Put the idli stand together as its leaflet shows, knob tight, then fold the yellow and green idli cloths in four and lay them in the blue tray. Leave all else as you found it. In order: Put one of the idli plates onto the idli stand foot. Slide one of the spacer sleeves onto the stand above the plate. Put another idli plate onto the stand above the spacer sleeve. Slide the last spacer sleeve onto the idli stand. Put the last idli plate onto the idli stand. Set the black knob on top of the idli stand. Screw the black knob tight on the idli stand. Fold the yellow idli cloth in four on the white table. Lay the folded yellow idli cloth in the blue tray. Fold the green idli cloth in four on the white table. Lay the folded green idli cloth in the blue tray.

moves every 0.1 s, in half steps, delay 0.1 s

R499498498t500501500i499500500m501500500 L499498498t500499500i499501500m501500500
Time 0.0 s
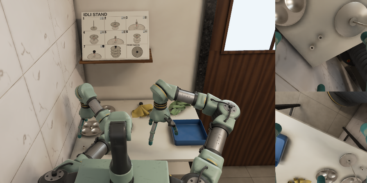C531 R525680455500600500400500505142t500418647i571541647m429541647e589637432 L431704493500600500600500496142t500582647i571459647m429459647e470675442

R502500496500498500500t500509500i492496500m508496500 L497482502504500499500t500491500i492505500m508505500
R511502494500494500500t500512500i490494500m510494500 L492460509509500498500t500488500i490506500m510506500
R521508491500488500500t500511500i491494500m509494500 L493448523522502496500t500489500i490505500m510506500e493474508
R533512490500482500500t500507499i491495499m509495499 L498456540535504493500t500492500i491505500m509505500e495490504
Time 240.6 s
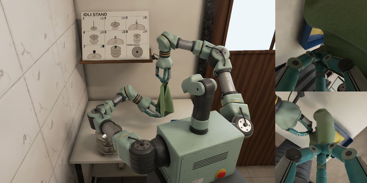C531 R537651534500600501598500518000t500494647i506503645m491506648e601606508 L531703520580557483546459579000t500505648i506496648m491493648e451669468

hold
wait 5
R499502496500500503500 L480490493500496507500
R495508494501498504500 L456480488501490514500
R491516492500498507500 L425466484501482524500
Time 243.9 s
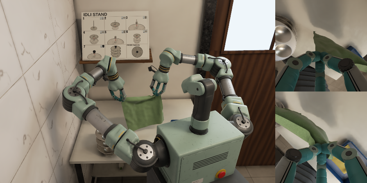C531 R526670530474597501593524529000t500494647i506503645m491506648e610625518 L476670515521597516521480596000t500505648i506496648m492493648e435623442

R503498498
hold
hold
hold
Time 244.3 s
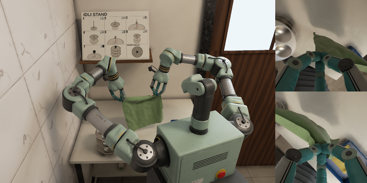C531 R526670530474597501593524529000t500494647i506503645m491506648e610625518 L476670515521597516521480596000t500505648i506496648m492493648e435623442

hold
hold
hold
hold
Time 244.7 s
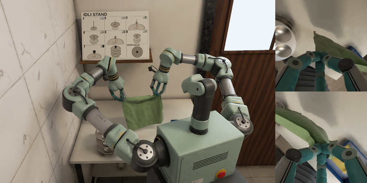C531 R526670530474597501593524529000t500494647i506503645m491506648e610625518 L476670515521597516521480596000t500505648i506496648m492493648e435623442

hold
hold
hold
hold
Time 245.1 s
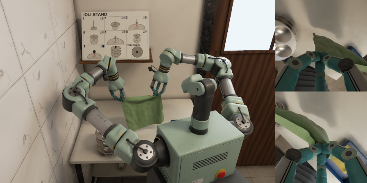C531 R526670530474597501593524529000t500494647i506503645m491506648e610625518 L476670515521597516521480596000t500505648i506496648m492493648e435623442

hold
hold
hold
hold
